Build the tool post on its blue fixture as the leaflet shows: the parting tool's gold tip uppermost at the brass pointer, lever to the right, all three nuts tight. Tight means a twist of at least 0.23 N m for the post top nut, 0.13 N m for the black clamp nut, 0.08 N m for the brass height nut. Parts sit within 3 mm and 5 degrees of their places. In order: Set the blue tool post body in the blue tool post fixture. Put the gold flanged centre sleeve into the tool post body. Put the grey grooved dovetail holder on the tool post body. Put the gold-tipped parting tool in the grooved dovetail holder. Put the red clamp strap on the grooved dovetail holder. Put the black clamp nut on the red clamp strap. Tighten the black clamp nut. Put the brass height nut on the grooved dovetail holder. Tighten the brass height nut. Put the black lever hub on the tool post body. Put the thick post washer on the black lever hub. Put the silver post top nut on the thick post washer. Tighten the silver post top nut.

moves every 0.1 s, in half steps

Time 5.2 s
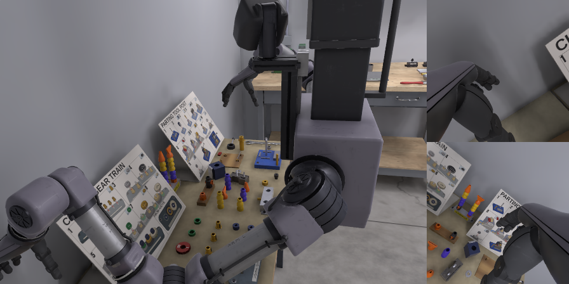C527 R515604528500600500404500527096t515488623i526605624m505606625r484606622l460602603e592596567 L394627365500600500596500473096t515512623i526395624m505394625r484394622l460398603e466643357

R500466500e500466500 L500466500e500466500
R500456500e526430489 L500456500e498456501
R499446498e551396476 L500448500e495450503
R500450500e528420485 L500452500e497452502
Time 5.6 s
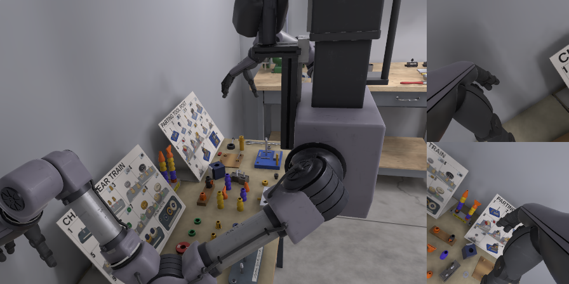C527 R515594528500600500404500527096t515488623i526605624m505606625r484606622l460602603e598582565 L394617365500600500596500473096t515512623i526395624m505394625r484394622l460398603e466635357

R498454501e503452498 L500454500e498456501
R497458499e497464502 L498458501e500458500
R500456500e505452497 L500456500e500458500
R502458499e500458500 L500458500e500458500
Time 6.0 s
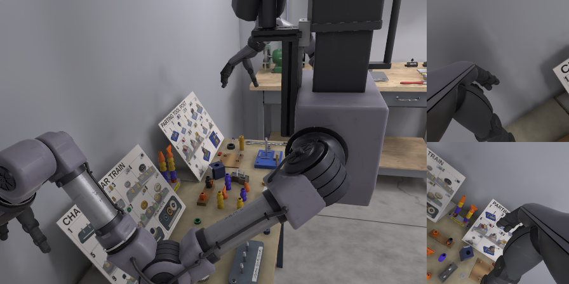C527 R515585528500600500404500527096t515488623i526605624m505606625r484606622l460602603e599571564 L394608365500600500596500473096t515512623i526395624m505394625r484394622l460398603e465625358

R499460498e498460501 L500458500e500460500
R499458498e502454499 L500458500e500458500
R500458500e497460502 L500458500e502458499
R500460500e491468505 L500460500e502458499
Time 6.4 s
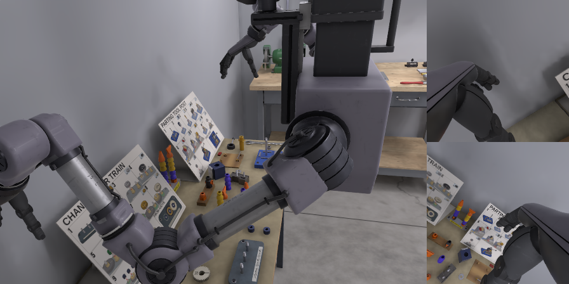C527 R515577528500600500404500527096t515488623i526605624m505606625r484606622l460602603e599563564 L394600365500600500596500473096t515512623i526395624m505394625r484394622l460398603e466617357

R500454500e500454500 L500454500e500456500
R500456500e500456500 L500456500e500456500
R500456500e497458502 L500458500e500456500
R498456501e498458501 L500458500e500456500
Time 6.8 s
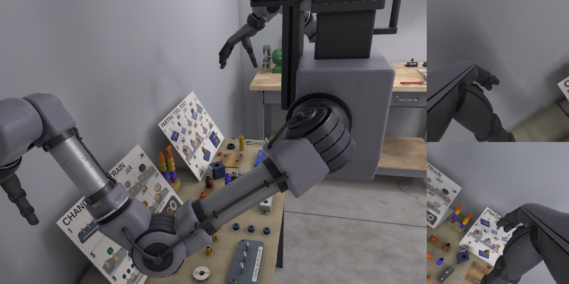C527 R515567528500600500404500527096t515488623i526605624m505606625r484606622l460602603e598554564 L394591365500600500596500473096t515512623i526395624m505394625r484394622l460398603e466607357

R501454502e502454499 L500454500e500454500
R500462500e495466503 L500460500e502460499
R499468498e470494516 L500466500e503464498
R500478500e454520521 L500478500e505476497
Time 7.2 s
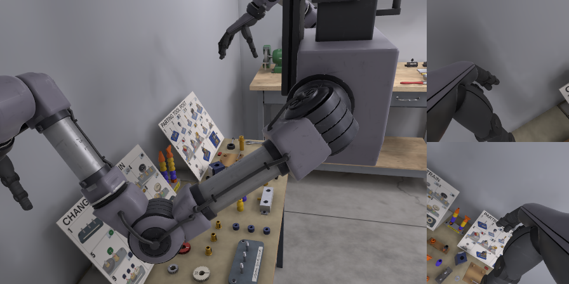C527 R515559528500600500404500527096t515488623i526605624m505606625r484606622l460602603e596548566 L394583365500600500596500473096t515512623i526395624m505394625r484394622l460398603e466599357

R500490500e472516512
Re494504501
hold
hold
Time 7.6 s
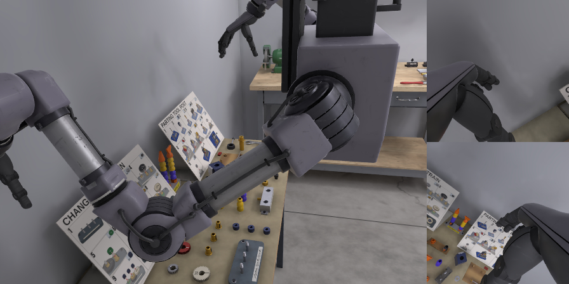C527 R515559528500600500404500527096t515488623i526605624m505606625r484606622l460602603e592550567 L394582365500600500596500473096t515512623i526395624m505394625r484394622l460398603e466597357

hold
B499500500
B491500500
B478501500
B462502500
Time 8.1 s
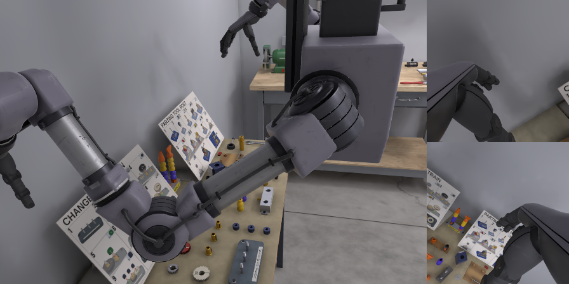C527 R518559527500600500404500527096t515488623i526605624m505606625r484606622l460602603e596550566 L398582364500600500596500473096t515512623i526395624m505394625r484394622l460398603e470597356

B450503500
B443503500
B443503500
B450503500
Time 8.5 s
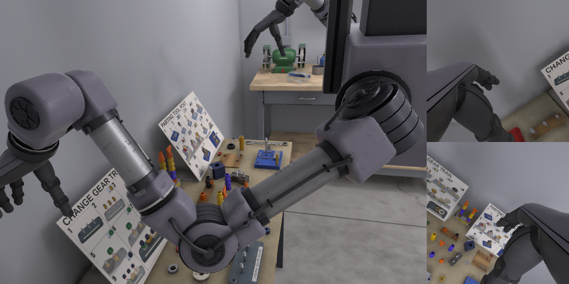C527 R540559520500600500404500527096t515488623i526605624m505606625r484606622l460602603e617550559 L419582357500600500596500473096t515512623i526395624m505394625r484394622l460398603e491597349

B460503500
B475502500
hold
hold
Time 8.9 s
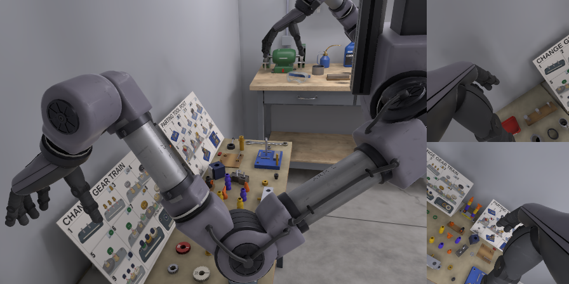C527 R552559515500600500404500527096t515488623i526605624m505606625r484606622l460602603e628550555 L431582353500600500596500473096t515512623i526395624m505394625r484394622l460398603e502597344

hold
hold
hold
hold
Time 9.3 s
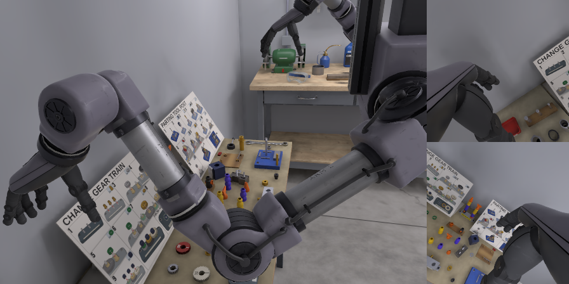C527 R551559516500600500404500527096t515488623i526605624m505606625r484606622l460602603e628550555 L430582353500600500596500473096t515512623i526395624m505394625r484394622l460398603e502597345

hold
Rr500497501
Rr502477499l503488505
Rr505443480l509458503
Rr504441455l512439479
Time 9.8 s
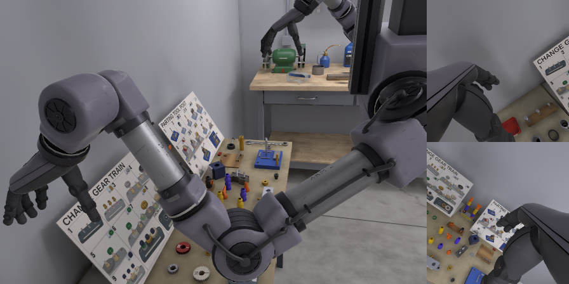C527 R551559516500600500404500527096t515488623i526605624m505606625r487576619l464585609e628550555 L430582353500600500596500473096t515512623i526395624m505394625r484394622l460398603e502597345

Rr502463450l509453455
Rl503480457
hold
Rr500500495l500500493
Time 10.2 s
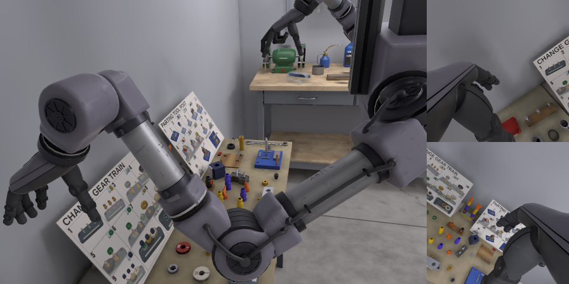C527 R551559516500600500404500527096t515488623i526605624m505606625r489539570l473538563e628550555 L430582353500600500596500473096t515512623i526395624m505394625r484394622l460398603e502597345

Rr500501496l500500497
R496500498496500500500
R489502493489502502500r500500499
R480502486482504504500
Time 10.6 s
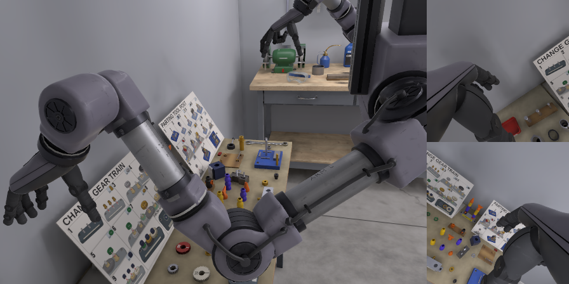C527 R550559515500600497404500527096t515488623i526605624m505606625r489540566l473538560e627551555 L430582353500600500596500473096t515512623i526395624m505394625r484394622l460398603e502597345

R470502481471506506500
R459500476459508506500e474528507
R452500471449512505500e474532507
R444498469439516504500e468542505
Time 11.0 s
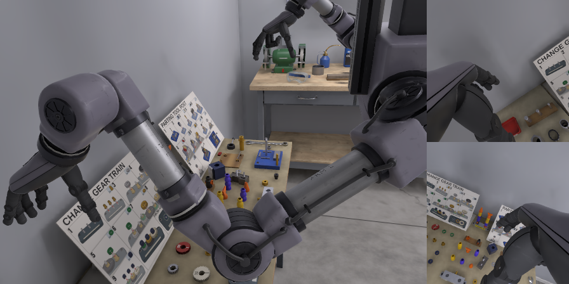C527 R542559509495595470406505533096t515488623i526605624m505606625r489540566l473538560e622556557 L430582353500600500596500473096t515512623i526395624m505394625r484394622l460398603e502597345

R435494467429520503500
R426492470416524500500
R419492479406528496500
R413492492397534488500
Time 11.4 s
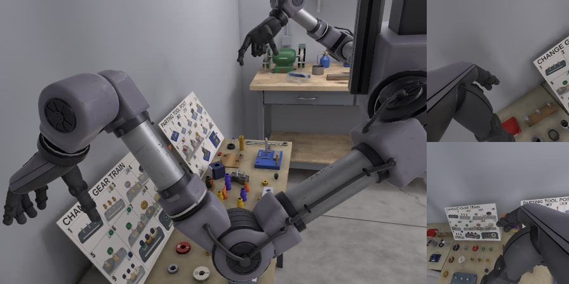C527 R527557501486563424412527539096t515488623i526605624m505606625r489540566l473538560e615568557 L430582353500600500596500473096t515512623i526395624m505394625r484394622l460398603e502597345

R407496510388540482500
R400506528380544477500
R396526556372550468500
R393556582364554461500
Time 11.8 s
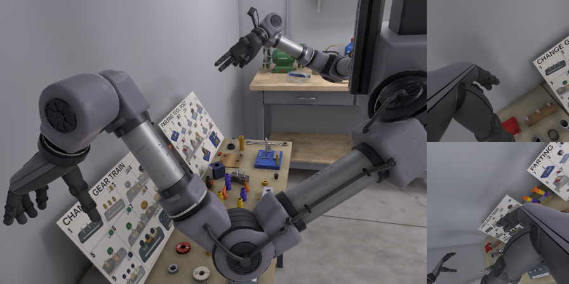C527 R506555506463491408431569521096t515488623i526605624m505606625r489540566l473538560e607589552 L430582353500600500596500473096t515512623i526395624m505394625r484394622l460398603e502597345

R394598607356558457500
R403646625355564455500
R422690625367568459500
R450716603390572466500
